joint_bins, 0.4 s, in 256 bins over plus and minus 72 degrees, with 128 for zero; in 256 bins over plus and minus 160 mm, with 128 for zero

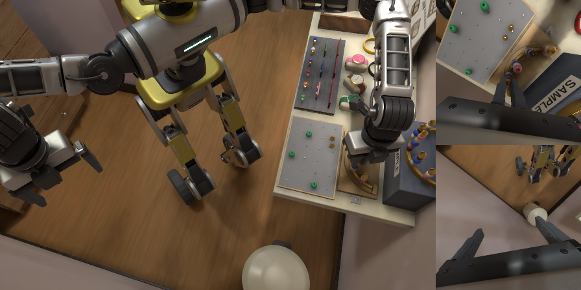R joints 36 115 -8 120 -56 104 -155, 252 -392 272, 0 0 -100, 0 100 0, 110. L joints 102 35 -107 82 -79 81 -163, 516 189 83, 0 0 -100, 46 89 0, 12. Torso joints 354. Base. Camera 627 -238 812, -43 20 -88, 56 82 -9

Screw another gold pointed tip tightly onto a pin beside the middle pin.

128 128 128 128 128 128 128 255 128 128 128 128 128 128 128 62 128 128 128 128
